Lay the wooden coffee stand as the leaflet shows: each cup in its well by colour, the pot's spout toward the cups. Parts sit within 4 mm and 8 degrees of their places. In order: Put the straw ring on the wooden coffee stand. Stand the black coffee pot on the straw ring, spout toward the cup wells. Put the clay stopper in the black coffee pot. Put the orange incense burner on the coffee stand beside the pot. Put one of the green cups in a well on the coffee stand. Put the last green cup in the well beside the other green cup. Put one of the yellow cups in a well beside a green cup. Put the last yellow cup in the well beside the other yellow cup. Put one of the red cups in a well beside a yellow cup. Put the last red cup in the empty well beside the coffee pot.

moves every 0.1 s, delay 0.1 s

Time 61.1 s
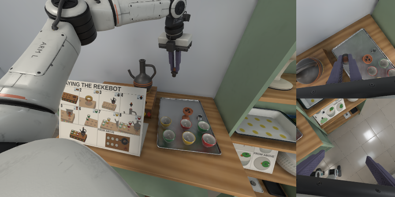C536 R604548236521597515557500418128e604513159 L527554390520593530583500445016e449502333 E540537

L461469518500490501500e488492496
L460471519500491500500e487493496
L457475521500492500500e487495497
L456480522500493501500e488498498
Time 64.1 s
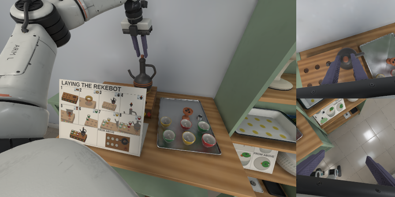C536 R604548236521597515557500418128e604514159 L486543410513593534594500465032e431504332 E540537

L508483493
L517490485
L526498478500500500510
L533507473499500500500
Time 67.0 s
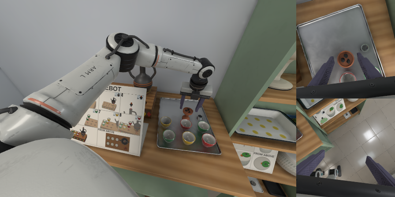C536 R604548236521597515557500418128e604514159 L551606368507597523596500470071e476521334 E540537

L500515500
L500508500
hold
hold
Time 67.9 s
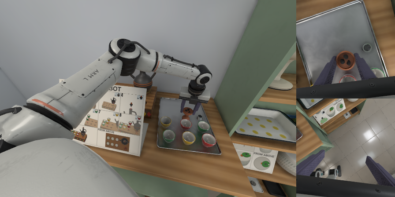C536 R604548236521597515557500418128e604514159 L551611368507597523596500471054e476524335 E540537

L500500500500500500490
L500500500500500500490
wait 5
L500492500
L498483500e497489499
L491474502e489483500
L481470504500499500500e479481503
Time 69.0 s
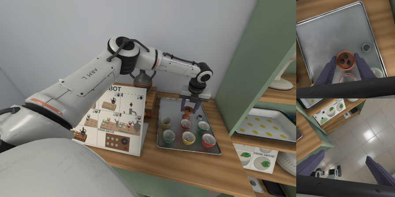C536 R604548236521597515557500418128e604514159 L550608368507597523596500471054e475522334 E540537

L469469505500498500500e468480505
L460469507500498500500e460480505
L454474508499498500500e456484504
L451478509499497501500
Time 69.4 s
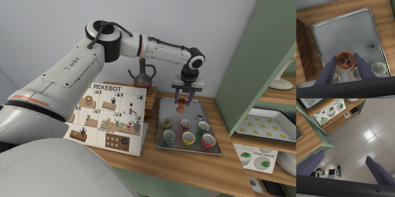C536 R604548236521597515557500418128e604514159 L538594370508597524596499472054e461513336 E540537

L450481509500496501500
L449484509500496501500e452504502
L448487510500497501500
L448490511500497501500
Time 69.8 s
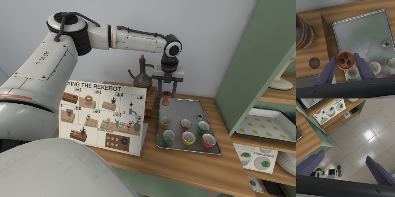C536 R604548236521597515558500418128e604514159 L516586374506597524597499477054e440511337 E540537

L450495510499497501500
L454499509
L463502507500499500500
L474503505
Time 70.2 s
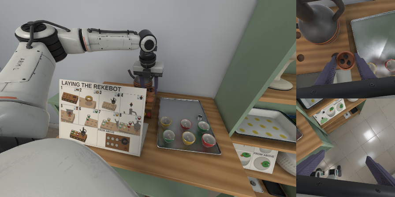C536 R604548236521597515558500418128e604514159 L494583378505597523598499481054e420516335 E540537

L487502503500499501500e491509499
hold
L500500500
hold
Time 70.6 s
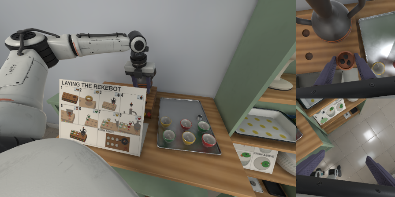C536 R604548236521597515557500418128e604514159 L487584380505597524598500482054e415520334 E540537

L500501500
L499506500
L498511500
L499513500
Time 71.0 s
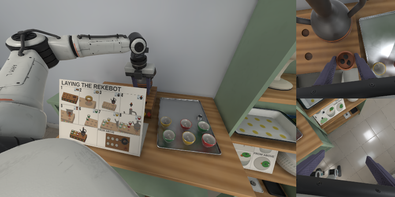C536 R604548236521597515557500418128e604514159 L486586380505597524598500482054e414520334 E540537

L500512500
L500509500
L500505500500500500514
L500502500
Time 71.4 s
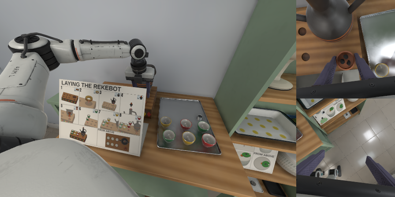C536 R604548236521597515557500418128e604514159 L486591380504597524598500482054e414522334 E540537

hold
L500500500
hold
hold
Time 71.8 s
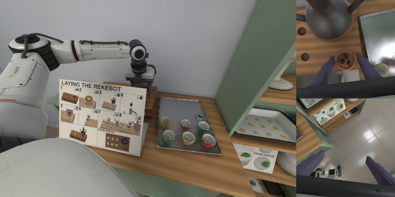C536 R604548236521597515557500418128e604514159 L486591380504597524598500482068e414522334 E540537

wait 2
L500493500
L500485499
L502481498
L507481497
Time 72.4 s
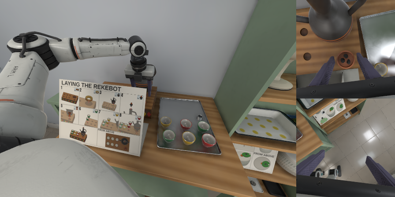C536 R604548236521597515557500418128e604514159 L486587380505597524598500482068e414521334 E540537

L518485493e514487502
L530490488e523485504
L541495484501500500500e531487506
L547500481502499500503e537487506
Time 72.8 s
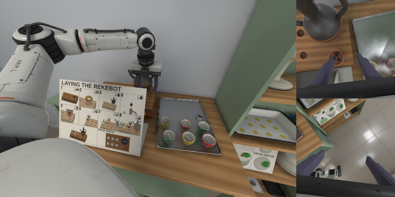C536 R604548236521597515557500418128e604514159 L496581376504597524598500482068e420516335 E540537

L548504480502499499500e540490505
L547507480502499499504e541492503
L547510480502499499500e543494501
L547511480502499499500e544496499
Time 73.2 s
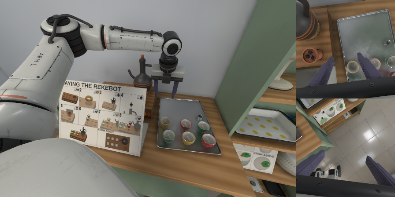C536 R604548236521597515557500418128e604514159 L518583367504596527599500484072e438512337 E540537

L546513480503499499500e544499497
L546513480503499499500e545502495
L546514480502499499500e546504492
L546515481502499499500e546506489
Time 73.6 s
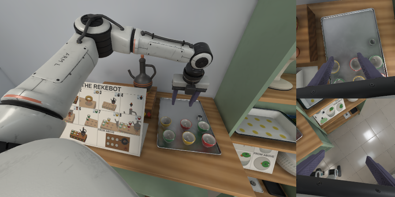C536 R604548236521597515557500418128e604514159 L539589358504595531599501486072e459511336 E540537

L545517480503499499500
L543518480
L538522483502500499500
L532526486502500499500
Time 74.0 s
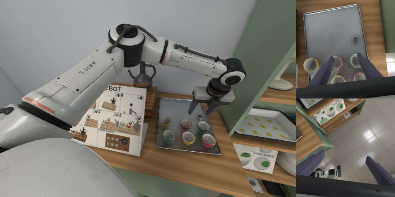C536 R604549236521597515557500418128e604514159 L558597349504594534599501487072e480516330 E540537

L520526491502500499500
L510522496e511511495
L503512499e503503498
hold
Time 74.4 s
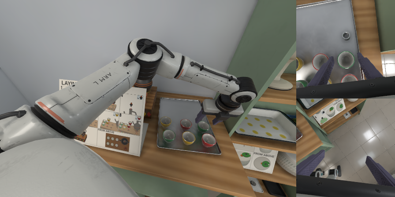C536 R604548236521597515557500418128e604514159 L566607346504593536599500488072e491523325 E540537

hold
hold
L500509501
L499518501
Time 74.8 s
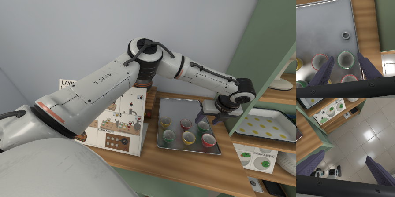C536 R604548236521597515557500418128e604514159 L566608346505593536599500488072e491523325 E540537

L499519501
L500515500
L500509500
hold
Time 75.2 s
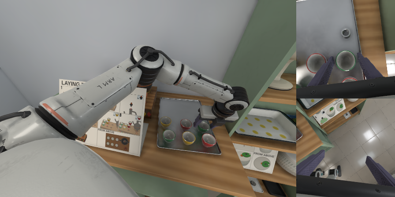C536 R604548236521597515557500418128e604514159 L566615346504593536599500488072e492527326 E540537

hold
L500500500500500500460
L500500500500500500460
L500500500500500500460
hold
L500500500500500500460
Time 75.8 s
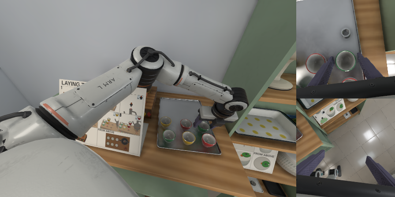C536 R604548236521597515557500418128e604514159 L566616346504593536599500488066e492527326 E540537

L500500500500500500490
L500500500500500500490
L500500500500500500490
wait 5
L500492500
L499483500
L494474502500499500500e491483502
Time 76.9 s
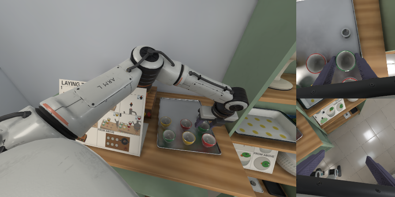C536 R604548236521597515557500418128e604514159 L566614346504593536599500488058e492527326 E540537

L487468505e485479505
L477466510500498500500e475476509
L467466514500497500500e468477512
L461469516499497501500e462479512
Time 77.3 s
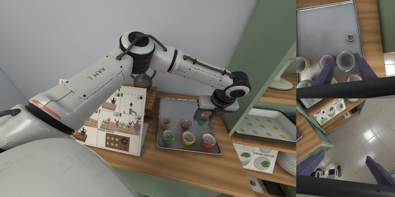C536 R604548236521597515557500418128e604514159 L560601349504593536599499489058e485518328 E540537

L459472517499497501500e461482511
L457475518500496501500e459485509
L456477519500495501500e458489508
L455480519500495501500e458491506
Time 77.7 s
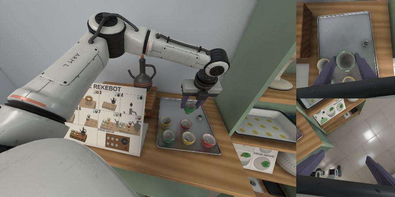C536 R604548236521597515558500418128e604514159 L542588356503593536600499494058e466509333 E540537

L455481519500496501500e458493504
L454482519500496501500e458496502
L454483520500495501500e459498500
L454486521499495500500e460501499
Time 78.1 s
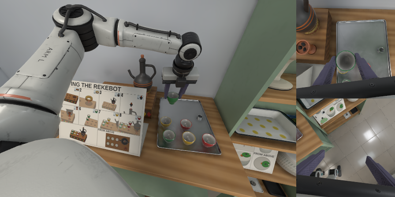C536 R604548236521597515557500418128e604514159 L521579364500593537600500500058e447507335 E540537

L453487522500495501500
L453488522500495501500
L453490522500495501500
L453491523500495501500e467509494
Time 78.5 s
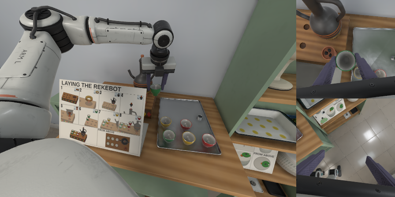C536 R604549236521597515558500418128e604514159 L501573374498593536600500508058e429509334 E540537

L454493524500495500500e470509493
L455494525501495500500e472511493
L455496526501495501500
L454498527500495501500e479519496
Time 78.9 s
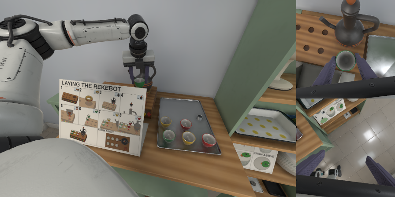C536 R604548236521597515558500418128e604514159 L480570385495593536599499515058e414514331 E540537

L455500528500495500500
L455502528500495500500
L456503528501495501500
L456505528501495501500
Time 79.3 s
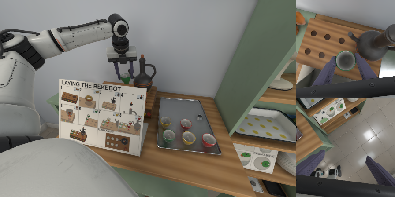C536 R604548236521597515558500418128e604514159 L459570397493594534598499522058e405521329 E540537

L456506529501496501500
L457508529501496500500e494504497
L458510528501496500500e496506499
L458512527501497501500
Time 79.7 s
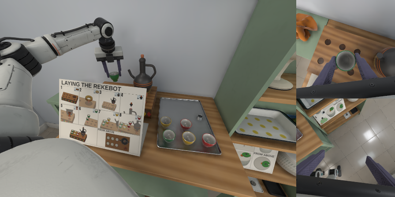C536 R604548236521597515558500418128e604513159 L439573409490594534596500529058e402525328 E540537

L458516527500497501500
L462519525
L469522521501499500500
L479522514
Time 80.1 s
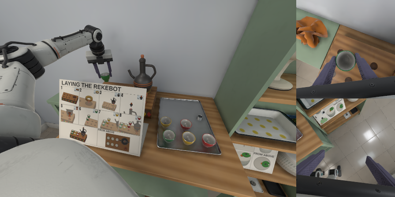C536 R604548236521597515557500418128e604514159 L421580421489594533595500533058e403528329 E540537

L489519508
L497511503
L500504501
hold
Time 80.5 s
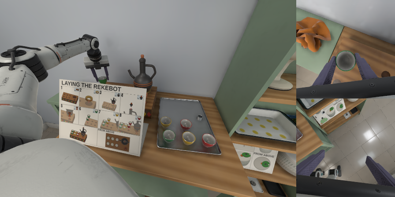C536 R604548236521597515557500418128e604514159 L415588425488593534594500533058e403530330 E540537

hold
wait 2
L501499500
hold
hold
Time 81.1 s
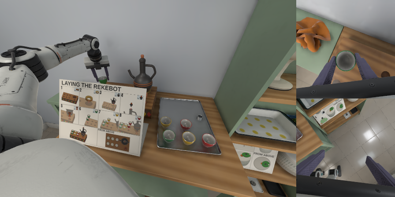C536 R604548236521597515557500418128e604514159 L415588425488593534594500533058e403530330 E540537

hold
L500506500
L500512501
L499514501
L500512500
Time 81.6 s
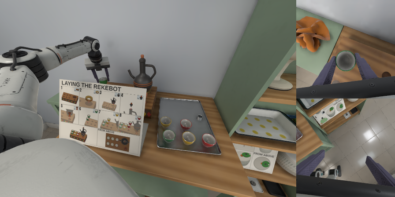C536 R604548236521597515557500418128e604514159 L415591425488593534594500533058e403531330 E540537

L500510499
L500506500500500500511
L500503500
hold
